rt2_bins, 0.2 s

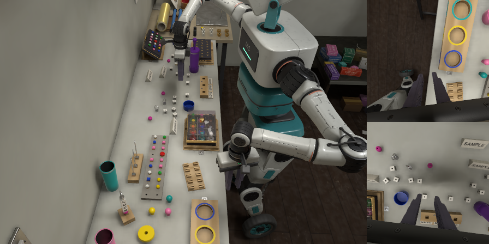R 370 -273 128, -1 1 -100, -27 -96 0, 36. L 299 419 123, 0 0 -100, 100 5 0, 25. Base. Camera 578 1018 1029, -12 -72 -69, -99 17 0

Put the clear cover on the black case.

0 132 96 126 128 128 128 184 128 128 128 128 128 128 205 128 128 128
